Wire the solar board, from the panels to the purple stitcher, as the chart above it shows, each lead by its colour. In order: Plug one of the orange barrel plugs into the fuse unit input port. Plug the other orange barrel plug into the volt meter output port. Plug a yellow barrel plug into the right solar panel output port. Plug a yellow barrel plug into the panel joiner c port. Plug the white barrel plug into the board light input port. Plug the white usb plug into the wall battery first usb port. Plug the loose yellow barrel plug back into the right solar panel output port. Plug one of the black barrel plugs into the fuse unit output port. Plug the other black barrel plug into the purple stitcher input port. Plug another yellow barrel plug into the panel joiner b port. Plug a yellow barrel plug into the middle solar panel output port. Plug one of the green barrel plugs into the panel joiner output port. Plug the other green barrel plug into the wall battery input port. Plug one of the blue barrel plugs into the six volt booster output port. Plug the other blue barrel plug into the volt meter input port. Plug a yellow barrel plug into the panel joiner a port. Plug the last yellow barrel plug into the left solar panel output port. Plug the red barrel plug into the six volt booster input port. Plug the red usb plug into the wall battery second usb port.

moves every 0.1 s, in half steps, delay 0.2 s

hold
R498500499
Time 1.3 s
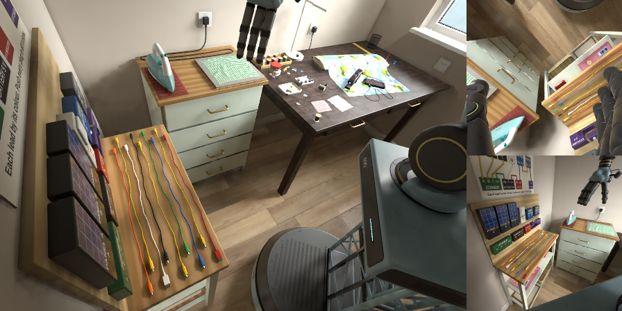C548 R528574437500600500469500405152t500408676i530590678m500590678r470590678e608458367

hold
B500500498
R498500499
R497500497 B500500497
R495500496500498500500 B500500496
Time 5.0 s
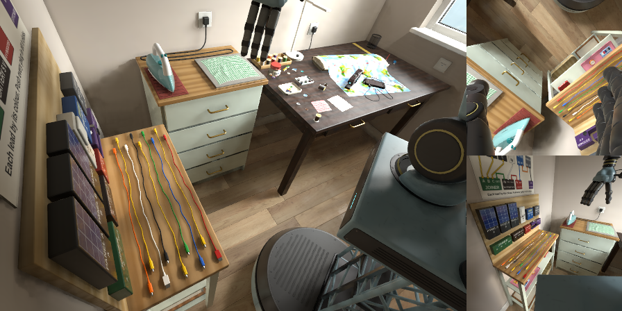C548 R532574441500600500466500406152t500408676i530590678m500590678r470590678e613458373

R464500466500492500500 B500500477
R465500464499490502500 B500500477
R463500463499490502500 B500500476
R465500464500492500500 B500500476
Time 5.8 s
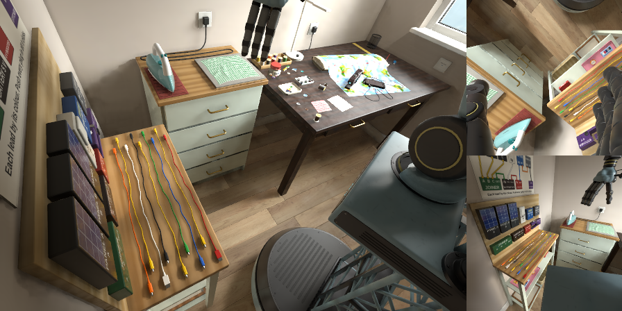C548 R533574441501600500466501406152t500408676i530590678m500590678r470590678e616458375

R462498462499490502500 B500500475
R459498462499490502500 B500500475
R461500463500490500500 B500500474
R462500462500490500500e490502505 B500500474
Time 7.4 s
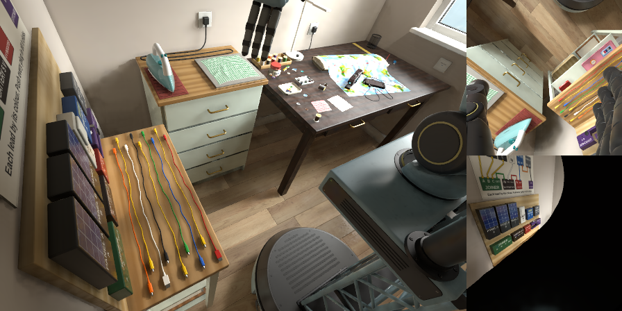C548 R533574441500600500465500406152t500408676i530590678m500590678r470590678e621459382

R459498462500490500500 B500500475
R461500463499490502500 B500500475
R462500462499490502500 B500500476
R462500462500490500500 B500500476
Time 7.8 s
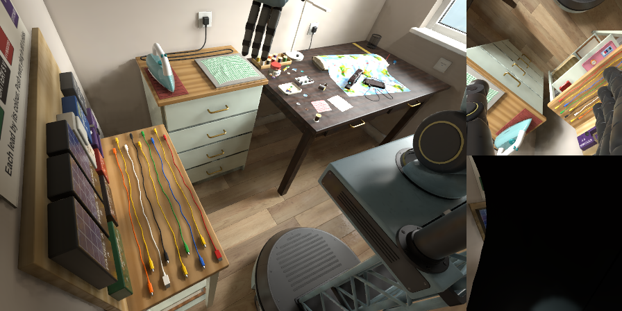C548 R533574441501600500465501406152t500408676i530590678m500590678r470590678e622459383

R460500460500490500500 B500500476
R461500463500490500500 B500500476
R462500464499490502500 B500500477
R462500464499490502500 B500500477
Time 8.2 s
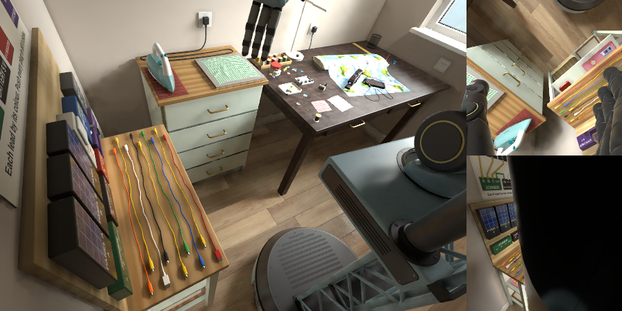C548 R533574441501600500465501406152t500408676i530590678m500590678r470590678e623460385

R463498463500492500500 B500500477
R465498464500492500500 B500500477
R465500464500490500500 B500500478
R465500467500490500500 B500500479
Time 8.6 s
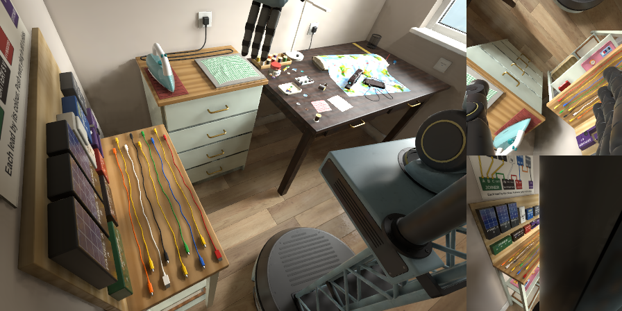C548 R533574441501600500465500406152t500408676i530590678m500590678r470590678e624460386

R464500466500492500500 B500500479
R466500465499492502500 B500500479
R468500467499492502500 B500500479
R469500468500492500500 B500500480
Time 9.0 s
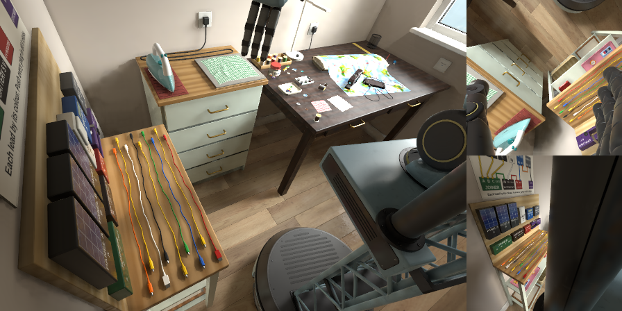C548 R532574441501600500466501406152t500408676i530590678m500590678r470590678e625461388

R467500468500492500500 B500500481
R467500468500492500500 B500500481
R470500471500492500500 B500500482
R472500471500492500500 B500500482
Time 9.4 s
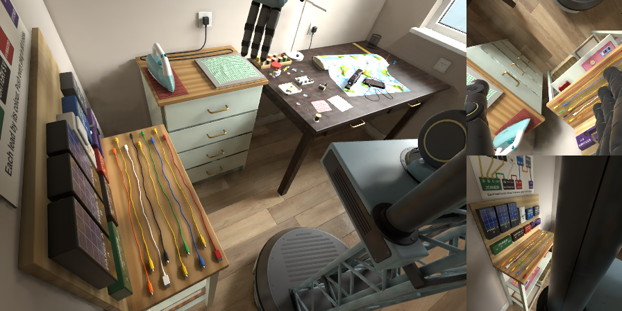C548 R532574440501600500466500406152t500408676i530590678m500590678r470590678e626461389

R472498471499492502500 B500500483
R473498474499492502500 B500500483
R473500474500492500500 B500500484
R473500474500494500500e492504506 B500500484
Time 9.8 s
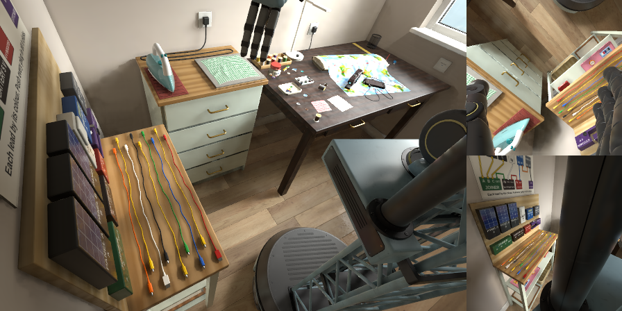C548 R532574440501600500466500406152t500408676i530590678m500590678r470590678e627462390

R473500474500494500500e493504505 B500500485
R477500477500494500500e492504503 B500500486
R476500476500494500500 B500500486
R476500476500494500500 B500500487
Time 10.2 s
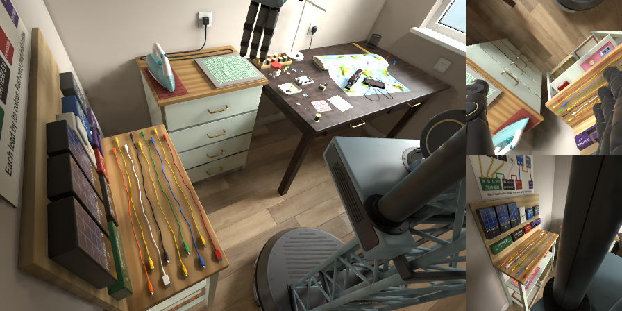C548 R532574440501600500467500406152t500408676i530590678m500590678r470590678e628463392

R479500479500494500500 B500500488
R480498480499494502500 B500500488
R480498480 B500500489
R485500481500496500500 B500500490
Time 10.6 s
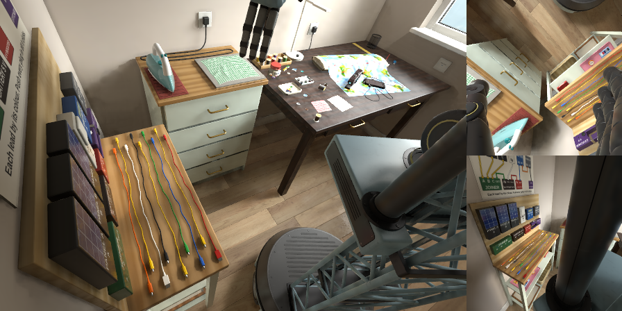C548 R531574439501600500467500405152t500408676i530590678m500590678r470590678e628463393

R483500483 B500500490
R483500483500496500500 B500500491
R486500485500496500500 B500500492
R488500487500496500500 B500500492
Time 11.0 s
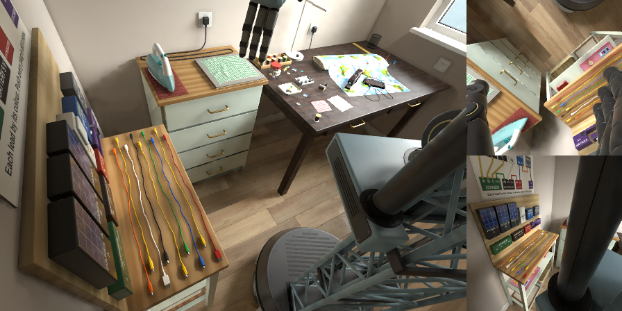C548 R530574439501600500467500406152t500408676i530590678m500590678r470590678e628464394

R488498487500496500500 B500500493
R488500487500496500500 B500500494
R489500488 B500500495
R489500491499498502500 B500500495
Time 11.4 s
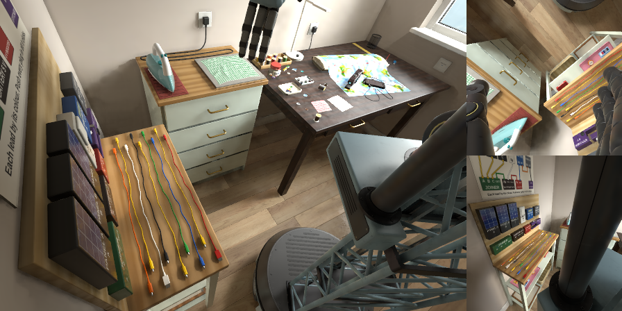C548 R530574438501600500468500405152t500408676i530590678m500590678r470590678e628464394

R491500492 B500500496
R494500492500498500500 B500500497
R494500492 B500500498
R495498493500498500500 B500500498
